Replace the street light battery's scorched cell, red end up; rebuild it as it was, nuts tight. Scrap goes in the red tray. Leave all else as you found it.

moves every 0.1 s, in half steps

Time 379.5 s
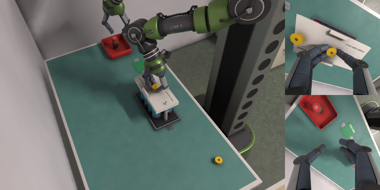C550 R462664484500600500599500488034t500474645i512525647m488525647e559586508 L501681413500600501564500423016t500517644i512483646m488484646e565589405

L502496502498588502500
L502498502500584502500
L502498502500582502500
L502498502500582502500
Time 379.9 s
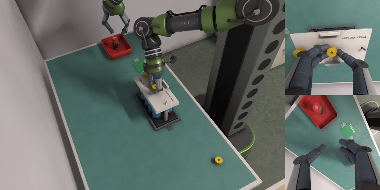C550 R462664484500600500599500488034t500474645i512525647m488525647e559586508 L501681413500600500523500403016t500517644i512483646m488485646e571589404

L502496502500580502500
L502498502500566502500
L502498502500550502500
L502498502500538502500
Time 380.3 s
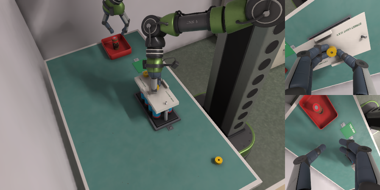C550 R462664484500600500599500488034t500474645i512525647m488525647e559586508 L501681413500600500487500401016t500517644i512483646m488485646e576590402

L502496502500532502500
L504496502500530502500
L502498500500496500500
Lt500485494m500509497
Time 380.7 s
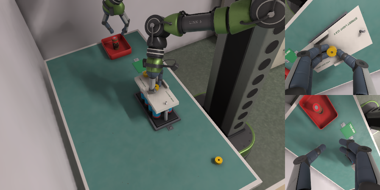C550 R462664484500600500599500488034t500474645i512525647m488525647e559586508 L501681413500600500474500404016t500517644i512483646m488486646e579590401

hold
hold
hold
Lt500490496i500508497m500507497
Lt500497499i500502499m500502499
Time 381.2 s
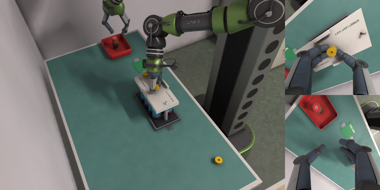C550 R462664484500600500599500488034t500474645i512525647m488525647e559586508 L501681413500600500480500402017t500518644i512482646m488484646e577590402

Lt500501500i500499500m500499500
Lt500502500i500498500m500498500
Lt500503500i500497500m500497500
Lt500504500i500496500m500495500
L502500500t500509500i500491500m500488500
L502500500i500493500
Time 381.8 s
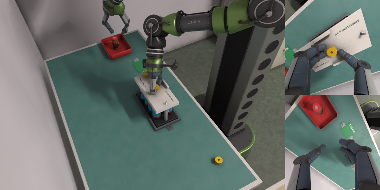C550 R462664484500600500599500488034t500474645i512525647m488525647e559586508 L501681413500600500480500402032t500525645i512475646m488476646e577590402

Lt500506501m500493501
hold
L502496500
L502482500
L504466498500498500500
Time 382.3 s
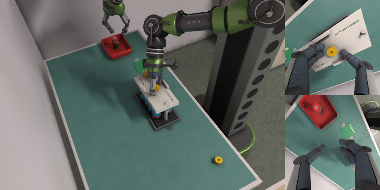C550 R462664484500600500599500488034t500474645i512525647m488525647e559586508 L501680413500600500480500402040t500529645i512472646m488472647e578590401

L508454492500492500500
L518454482500484500500
L535466463500466500500
L555482439500446500500
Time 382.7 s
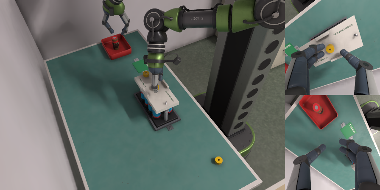C550 R462664484500600500599500488034t500474645i512525647m488525647e559586508 L503674411500600500487500401040t500529645i512472646m488472647e581590400

L577492413500422500500
L594498393500402500500
L606500380498390500500
L614500372498382500500
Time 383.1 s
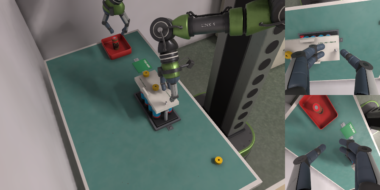C550 R462664484500600500599500488034t500474645i512525647m488525647e559586508 L513673399500600501526501403040t500529645i512472646m488472647e590590398

L618500368498380498500
L618500368498378498500
L618500368498378498500
L616500370498378498500
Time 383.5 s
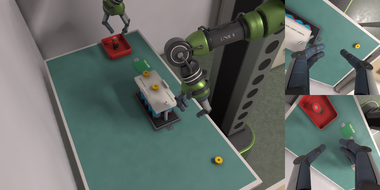C550 R462664484500600500599500488034t500474645i512525647m488525647e559586508 L531673378500600501578501438040t500529646i512472646m488472647e597589404

L616504372498378498500
L610512378498380498500
L594536397498386498500
L571566419498392498500
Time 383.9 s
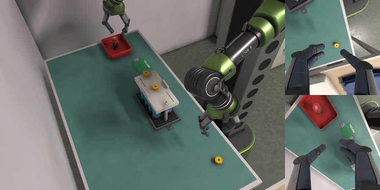C550 R462664484500600500599500488034t500474645i512525647m488525647e559586508 L548674359499600501600501498040t500529646i512472646m488472647e592589410

L545600449498400498500
L524620470500410498500
L512618488500428500500
L504600496500448500500
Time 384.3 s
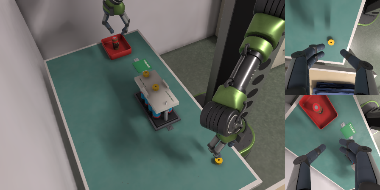C550 R462664484500600500599500488034t500474645i512525647m488525647e559586508 L555691350500600501585500553040t500529646i512472646m488472647e582590401

L502572500498470500500
L502550502498484500500
L502530502
L502518502
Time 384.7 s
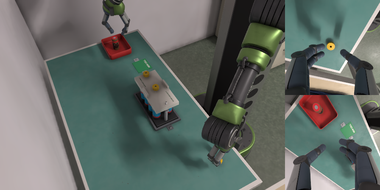C550 R462664484500600500599500488034t500474645i512525647m488525647e559586508 L555701350500600500577500564040t500529646i512472646m488472647e577590394

L502508502500500500500
hold
L500500500
hold
hold
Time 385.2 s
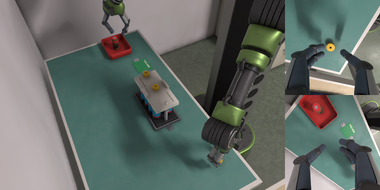C550 R462664484500600500599500488034t500474645i512525647m488525647e559586508 L555703350500600500577500564040t500529646i512472646m488472647e577590393

L498512498
L494526496500502500500
L494534494
L496534496
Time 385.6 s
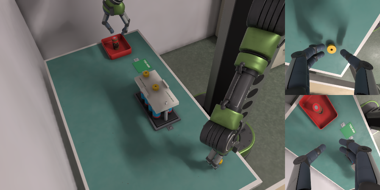C550 R462664484500600500599500488034t500474645i512525647m488525647e559586508 L555706349500600500577500563040t500529646i512472646m488472647e575589390

L500526498
L502518502
hold
hold
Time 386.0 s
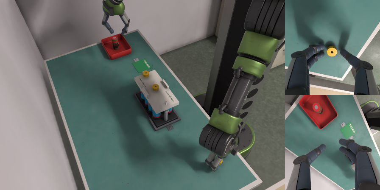C550 R462664484500600500599500488034t500474645i512525647m488525647e559586508 L554709349500600500577500563040t500529646i512472646m488472647e572588386

hold
L500500500
hold
hold
hold
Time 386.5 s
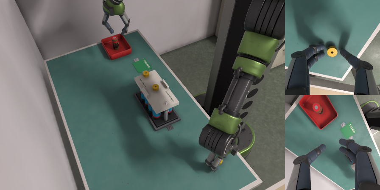C550 R462664484500600500599500488034t500474645i512525647m488525647e559586508 L554709349500600500577500563040t500529646i512472646m488472647e572588385

Lt500496500i500503501m500505500
Lt500488500i500511501m500513500
Lt500488500
Lt500498499i500502499m500502499
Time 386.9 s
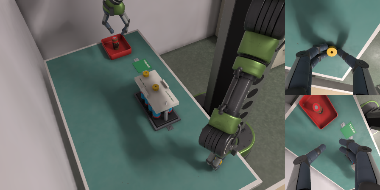C550 R462664484500600500599500488034t500474645i512525647m488525647e559586508 L554709349500600500577500563020t500519646i512481647m488482647e572588385

Lt500494498i500505498m500505498
Lt500490496i500509497m500509497
L502498500t500486496i500512497m500512497
L502496500
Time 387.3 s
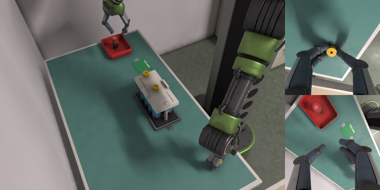C550 R462664484500600500599500488034t500474645i512525647m488525647e559586508 L554709349500600500577500563017t500517644i512483646m488484646e572588385

L502482500500498500500
L502462502500494500500
L502434502500476500500
L502406504500456500500
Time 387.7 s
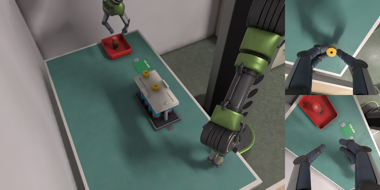C550 R462664483500600500599500488034t500474645i512525647m488525647e559586508 L554703349500600500573500568016t500517645i512483646m488484646e575589390

L500374504500428500500
L496354508500404500500
L480354522500386500500
L461370541500374500500
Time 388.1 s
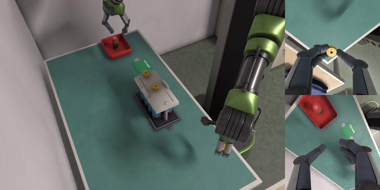C550 R462664484500600500599500488034t500474645i512525647m488525647e559586508 L553683350500600499532501595016t500517645i512483646m488484646e582590402

L433404571500366500500
L411438595502362502500
L392468614502360502500
L384484624504360504500
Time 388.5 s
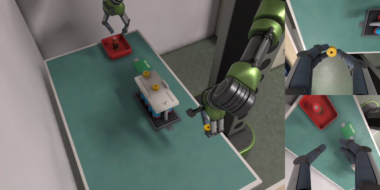C550 R462664484500600500599500488034t500474645i512525647m488525647e559586508 L542673361501600498471503596016t500517645i512483646m488484646e590589414

L382492626504362504500
L386496624502366504500
L398498612502380504500
L410500597502398506500
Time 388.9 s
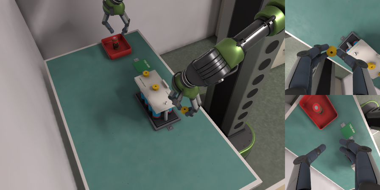C550 R462664484500600500599500488034t500474645i512525647m488525647e559586508 L524673379504600498416504553016t500517645i512483646m488484646e604586416

L421500583502412508500
L429502573502424508500
L437504563500436508500
L453510547500456506500
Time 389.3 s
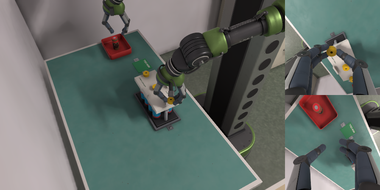C550 R462664484500600500599500488034t500474645i512525647m488525647e559586508 L513673391502600499401502513016t500517645i512483646m488484646e608586406

L470516532502472506500
L484516516502486504500
L496514508
hold
